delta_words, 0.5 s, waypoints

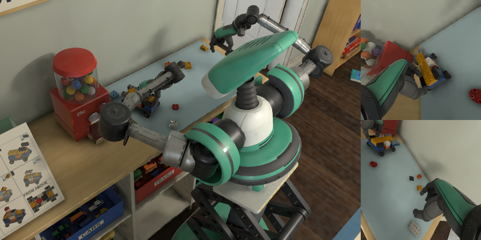R 234 963 1348, 2 100 0, -95 2 33, 28, tips 15 17 124, 15 77 125, 6 43 74, -10 41 66, -21 39 60. L -63 1059 1109, -5 99 -9, 89 1 -45, 16, tips 15 -25 124, 15 -66 125, 7 -45 63, -11 -42 56, -22 -42 51. Base. Camera 1140, 5 72 69, 100 -6 0

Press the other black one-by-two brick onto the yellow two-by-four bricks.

R left 16 down 7 away 13 ccw 4 close 1t500500500i500500500m500500500r500500500l500500500 L right 0 tipaway 0 close 15t501487497i502513497m500501501r500499500l501500500 B500500500
